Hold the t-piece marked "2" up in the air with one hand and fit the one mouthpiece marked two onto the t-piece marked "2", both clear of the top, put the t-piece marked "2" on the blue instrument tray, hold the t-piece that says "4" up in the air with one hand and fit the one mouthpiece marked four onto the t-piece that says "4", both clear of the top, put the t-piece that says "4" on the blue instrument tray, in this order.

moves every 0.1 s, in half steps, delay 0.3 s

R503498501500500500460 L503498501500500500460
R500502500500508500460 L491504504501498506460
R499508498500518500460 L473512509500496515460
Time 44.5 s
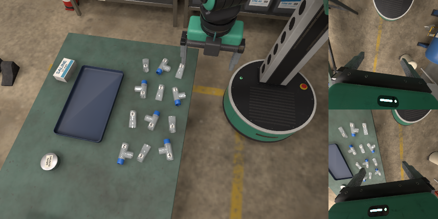C565 R524618333500600501598500481110e506601416 L634615308500600500598500480110e727564302

R493518494500536500460 L446526517501494528465
R486530488500556500500 L418540522500492541500
R482538484500570500500 L397548524501488552500
R481542482500578500500 L385552527501488558500
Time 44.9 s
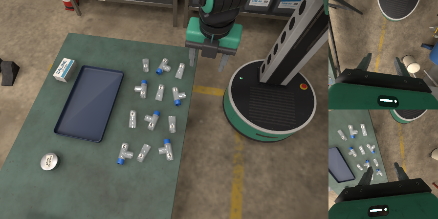C565 R523620333500600501594500467043e506601416 L627618309489599501598511483047e726568301

R481542482498580501500 L384550528502488560500
R481542482498580501500 L386550529502486560500
R482542484500580500500 L386548529500486561500
R480544483500580500500 L387548531501488563500
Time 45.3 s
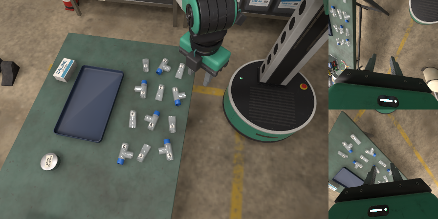C565 R518630328500600501561500421042e506603416 L602630315450587499587549492041e721584298

R480544483500580500500 L391546529502488560500
R481542482500580500500 L397542529500488556500
R481542482498580501500 L419532524500490546500
R481542482498580501500 L447522518501492532500
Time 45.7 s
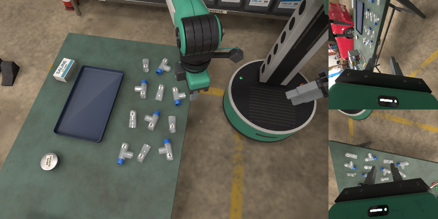C565 R513640324501600501504501400042e506606414 L577640320418557494557582501041e712610300

R482540484498580501500 L473510509500494520500
R481542482500580500500 L491502504
R481542482500580500500
R481544482501580502500
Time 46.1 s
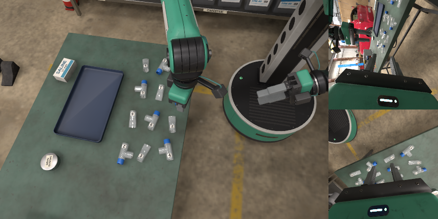C565 R508650320501600500445500416042e507610412 L564646324407535489535593504041e706635310

R482542484500576500500
R482538484498574501500
R486530487498560501500
R492520492500540500500
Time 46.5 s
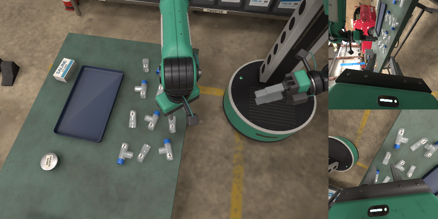C565 R504661316501600501408501462042e508614409 L564646324407535488534594504041e705636310

R497510497501522502500
R500500500499508503500
hold
R503496501500500500500
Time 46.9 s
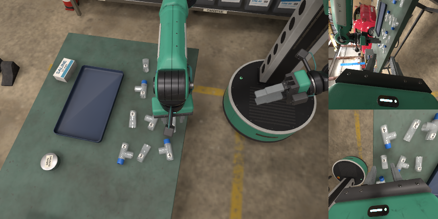C565 R501666314500600500400500494042e509617406 L564646324407535488534594504041e705636310

R503498501
hold
hold
hold
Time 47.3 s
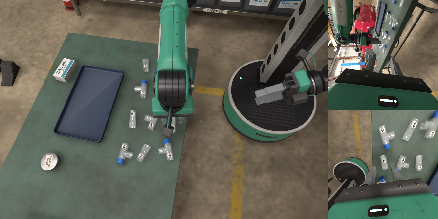C565 R501666314500600500400500495042e509617406 L564646324407535488534594504041e705636310

hold
R503496503
R504494505 L503496503
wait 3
R502508499
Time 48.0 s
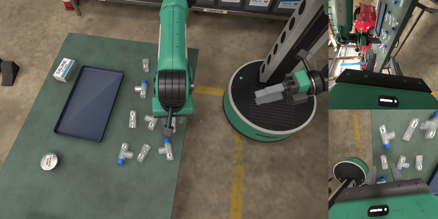C565 R501666314500600500400500495042e509616407 L564646324407535488534594504041e705636310

R502522499500502500500
R501540497
R500550496498504501500
R500550500
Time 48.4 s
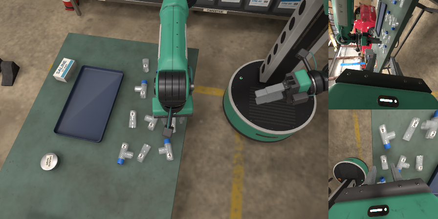C565 R501668314500600500400500496042e509617407 L564646324407535488534594504041e705636310

R501544502
R503530501
R503518501 L503498503
R503508501
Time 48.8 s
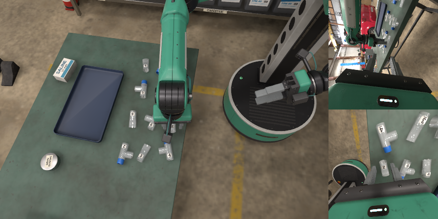C565 R501679313500600500400500498042e510621406 L564646324407535488534594504041e705636310

hold
hold
hold
R503496501500500500460
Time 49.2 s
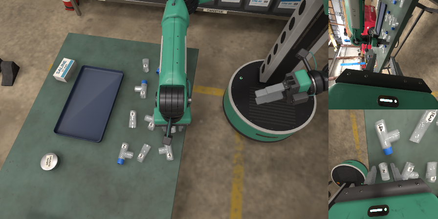C565 R501683313500600500400500498042e511622406 L564646324407535488534594504041e706636310

R503496501500500500460
R503498501500500500470
hold
R501490502
R501478502
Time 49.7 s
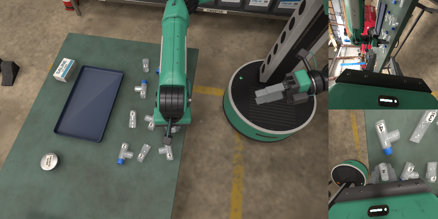C565 R501682313500600500400500498023e511622406 L564646324407535488534594504041e706636310

R506462504502504499500
R513448505503510497500
R527444508506524493500
R542450512513540490500
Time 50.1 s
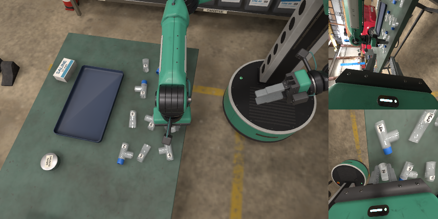C565 R501680313500600500400500498023e510621406 L564646324407535488534594504041e706636310

R558458514518554486500
R570466516519566483500
R575468518521572482500 L500498500
R576468520522572480500 L494500502
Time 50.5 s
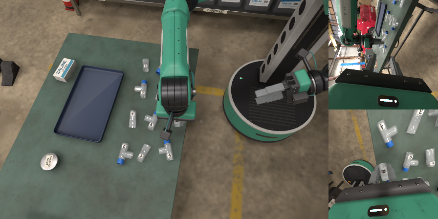C565 R508669315507600506402505522023e510619404 L564646324407535488534594504041e706636310

R577468517522572480500 L489502500501502502500
R577470517522572480500 L485506500
R575468513523570482500 L487506499
R569470514521566482500e494492518 L489504500
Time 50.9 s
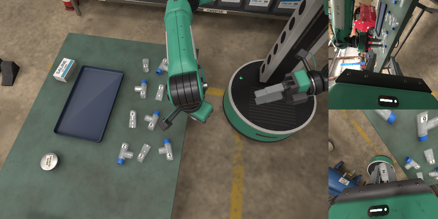C565 R524662318525596512429510570023e511620404 L563646324407534488534594504041e704636310

R559474510515556485500 L492500501
R540482507511540489500
R524490505506522493500
R512494502503508497500
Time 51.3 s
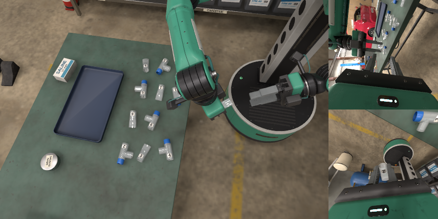C565 R539656321543590509473503596023e509619408 L559648323407534489534594504041e702636311

hold
hold
L503498501
hold
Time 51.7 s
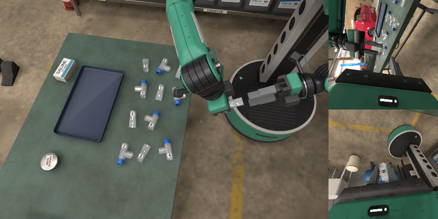C565 R543654321548588506488500599023e509619409 L559647323407534489534594504041e702636311

hold
L493496499
L479492496499500498500e472474497
L465494495498498496500
L461500495500498496500
L468504496
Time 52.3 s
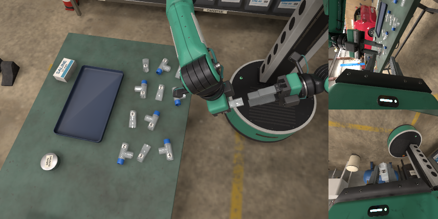C565 R543654321548588506488500599023e509619409 L558647323407534489534594505041e699634311

R503498503 L480504498
L494502501
L501498502
hold
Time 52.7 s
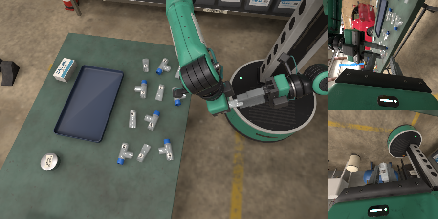C565 R543655321548588506488500599023e509619410 L549648321408537488536593505041e692631312

hold
L503498501500500500460
hold
hold
hold
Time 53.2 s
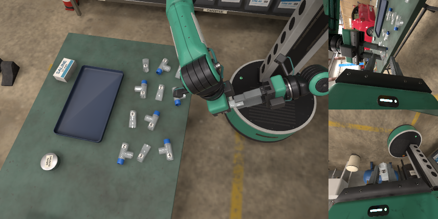C565 R543655321548588506488500599023e509618410 L549648321408536488536593505041e692631313

hold
hold
hold
hold
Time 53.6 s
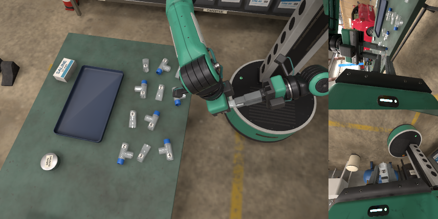C565 R543654321548587506488500599023e509618410 L549648321408537488536593505014e692631313

R503500501499500503535
hold
hold
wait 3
R496496502498498501500
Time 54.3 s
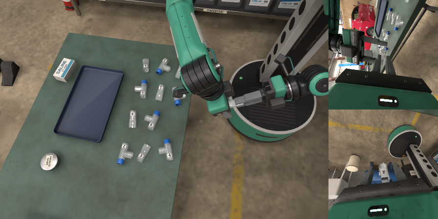C565 R543655321547588506488500599058e509618410 L549648321408537488536593505013e692631313

R482498499495492504500
R458502494491480510500
R433506485487468514500
R408512474482460519500
R394518467480456524500
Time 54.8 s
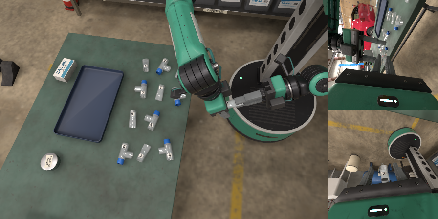C565 R538655320544590506480503598058e509618409 L549648321408537488536593505013e692631313

R388520463478454525500
R382520459478450525500
R384520458479450527500
R383522456477452527500
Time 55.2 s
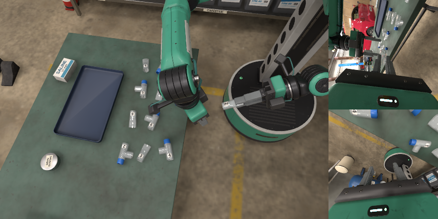C565 R515659313528596505448511585058e510619403 L549648321408537488536593505013e692631313

R382520457476452525500
R384520458476450525500
R388518457477452527500
R395516458478456525500
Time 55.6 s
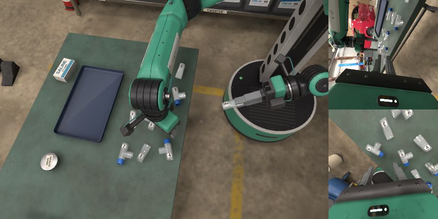C565 R489664304510599496419511558058e512618395 L549648321408537488536593505013e692631313

R413512465481464521500
R438508477486474517500
R468502487491484510500
R488498497
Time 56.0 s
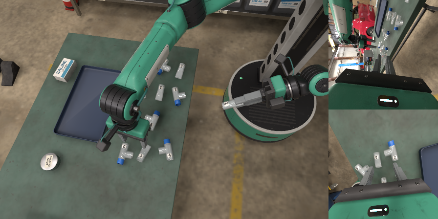C565 R466669295498598482404503527058e515617385 L549648321408537488536593505013e692631313

hold
hold
hold
hold
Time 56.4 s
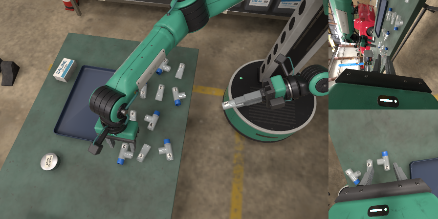C565 R462670293495598479402500519058e516616383 L549648321408537488536593505013e692631313

R504512498500500500492
R502530495
R501544491
R500548489
R502540490
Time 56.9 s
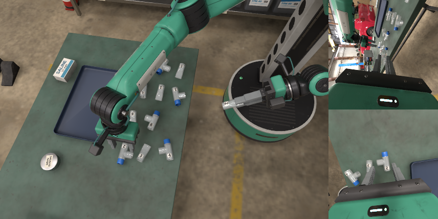C565 R462673292496598479402500519050e517617381 L549648321408537488536593505013e692631313

R503524497
R503510501
R503500503
hold
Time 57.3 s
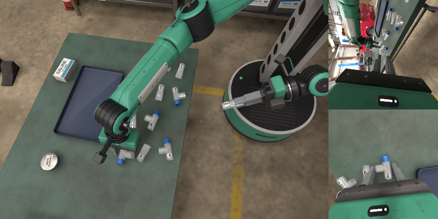C565 R461683290496598479402500519050e520620376 L549648321408537488536593505013e692631313

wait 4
R505494502
hold
hold
hold
R503496503500500500460
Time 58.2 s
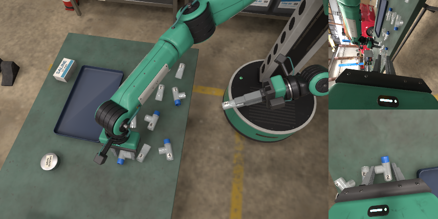C565 R461683290496598479402500519050e520620376 L549648321408537488536593505013e692631313

R503496503500500500460
R504496505498500501460
R504496505498500501490
R503490503500500500490
R505478502500500500490
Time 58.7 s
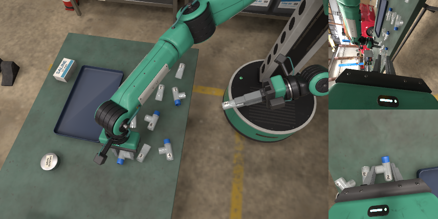C565 R461683290496598479402500519044e520620376 L549648321408537488536593505013e692631313

R511462504500496500500
R518448512497488499500
R536446519496474495500
R560458529492454492500
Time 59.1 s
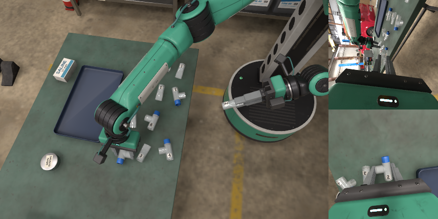C565 R461680290496598478402500519044e519619378 L549648321408537488536593505013e692631313

R580470535490438491500
R594478542489428489500
R602480545488422488500 L501496502499500498500
R601482548487420486500 L501496502499500494500
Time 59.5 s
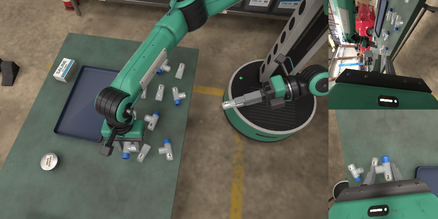C565 R471670294505597474400503493044e513619392 L549648321408537488536593505013e692631313

R599482549488420488500 L501494502500500489500
R599482549488420488500 L498492501502500484500
R599482549488420488500 L498490501502500480500
R600482551488420488500 L498488501501500478500
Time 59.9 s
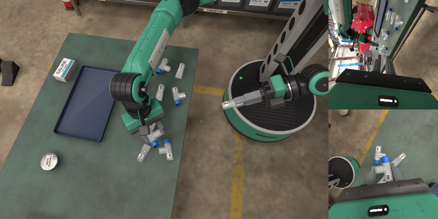C565 R492667304528593476421508439044e510618406 L549648321409540488539592505013e690627311

R596482550488424488500 L499490503501500482500
R588482549490426487500 L501492502501500487500
R575486542492438491500 L503494501501500493500
R554490529493456494500 L503496501501500497500
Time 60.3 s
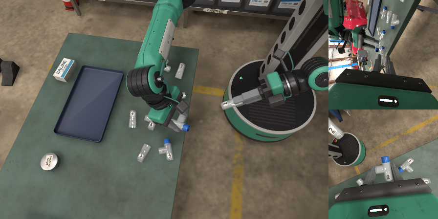C565 R513663314546588490470505405044e509618411 L547646321416553489552585506013e685615310

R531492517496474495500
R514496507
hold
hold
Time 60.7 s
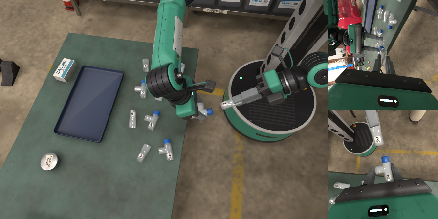C565 R527661322553585505510500400044e509618411 L547646321418557489556582507013e684612310

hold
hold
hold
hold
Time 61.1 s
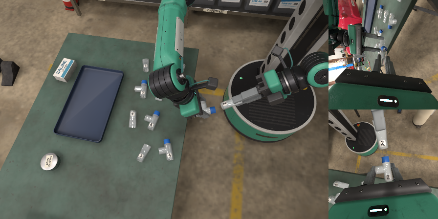C565 R527661322553584506512499401044e509618411 L547646321418557489556582506013e684612310

hold
R501498502
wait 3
L499508503498500512500
L496518502499500522500
L494522502498500527500
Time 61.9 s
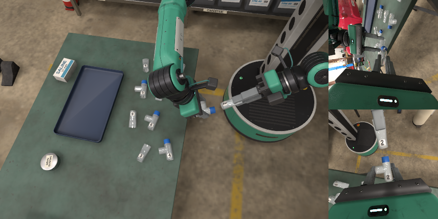C565 R527661322553584506512499401044e509618411 L547646321418557489556582506013e684612310

L494520501498500525500
L492514501498500516500
L487504501
L487500501
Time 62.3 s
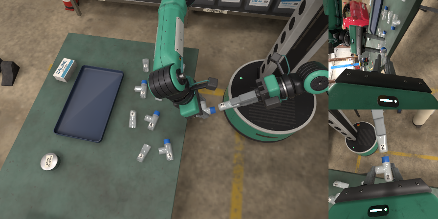C565 R527661322553584506512499401044e509618411 L545651321409540489540591505013e687627313

L494500501
L500502500
L501504502
L502508504
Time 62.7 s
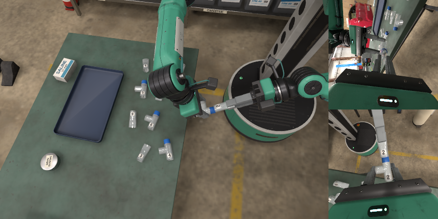C565 R527661322553584506512499401044e509618411 L543651321409539489539592505013e686629314

L502512504499500503500
L502512504497500514500
L502512504498500525500
L502510504496502530500e515602555
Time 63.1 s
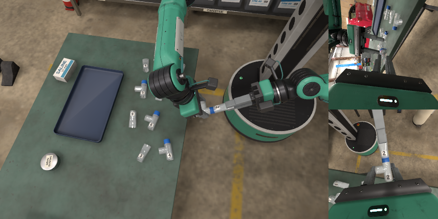C565 R527661322553585506512500401044e509618411 L543653321408538488538592505013e686631315

R504494500 L500508504496502530500e508606570
L495506504499500518500e496564552
L493500503
hold
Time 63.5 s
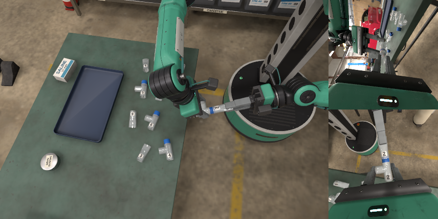C565 R527661322552585506512500401044e509618411 L543655320402517488517598502013e690652326

L499498503
hold
hold
L491498504e485496506
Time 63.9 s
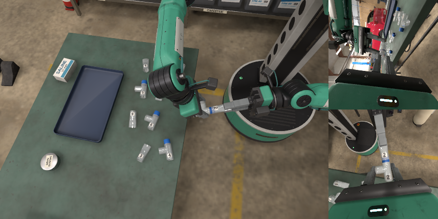C565 R527661322553585506512500401044e509618411 L542655320402515487515599502013e689655329

L484500503e479496511
L481500502e476494510
L481502502
L481502502
L483500501
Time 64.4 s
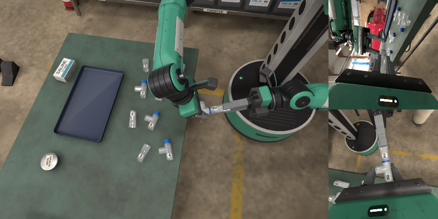C565 R526661322552585506511500401044e509618411 L540656320402515488515599502013e687656331

L484500503
hold
hold
L497500503e489504511
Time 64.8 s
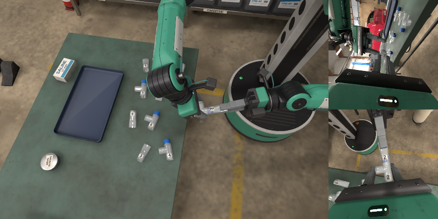C565 R525661322551586506511500401044e509618411 L538656320402515488515599502013e685655331

L509498505e499514513
L511496506e502512510
L511496506
L509496505
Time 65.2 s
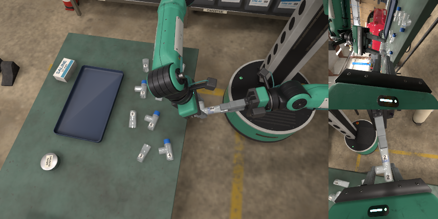C565 R527661322552585506512500401044e509618411 L540656320402515488515599502013e686657333

hold
hold
L502498506498500501528
L502498504
L500498504500502500500
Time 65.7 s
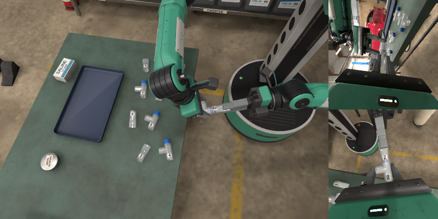C565 R528661322553584507513500401044e509618411 L541656320402516487515599502013e687659334

hold
hold
R501498502
R491500504500502500500 L511492504501500497500
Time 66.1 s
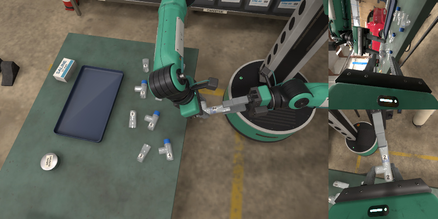C565 R527661322553584506512499401044e509618411 L540656320402516488515599502041e687658334

R476500504500506500500 L524484505502500495500
R450502510501520502500 L542476506502500488500
R428502520503534503500 L556468509502500484500
R409502532503550503500 L563464510501500482500
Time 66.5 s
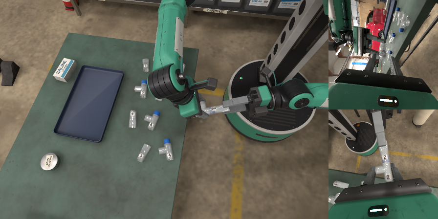C565 R525661322554584505511500401044e509618412 L542655321402517488517599502041e689658332

R399502539503562503500 L559466512502502484500
R394502543504568505500 L546472511501502487500
R391502545504570505500 L531482506501500491500
R389502545504568505500 L516492502500500496500
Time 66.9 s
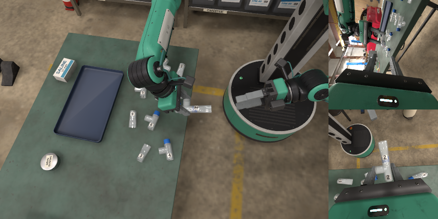C565 R508662327552585492480502402044e507610423 L553648322405528488528596503041e697655325

R389502545504568505500
R389502545504570505500 L503498501
R390500547504570505500
R389500550506568504500
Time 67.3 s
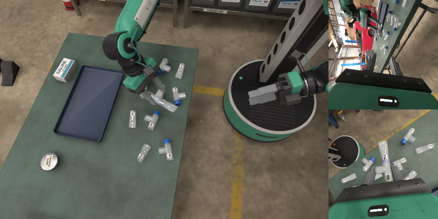C565 R483663337538588471434504425044e506596435 L559645323407534489534594504041e700653322

R389502550506568504500
R390504549504568505500
R395506549504564505500
R415516541504552505500
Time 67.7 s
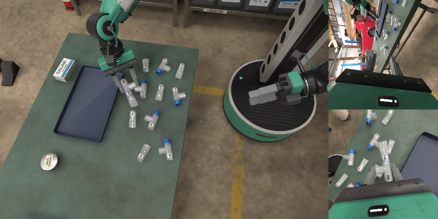C565 R458664347517590459405504469044e507588439 L559645323407534489534594504041e700653322

R437530531504540505500
R466542517503524503500
R490548507
R502540504500502500500
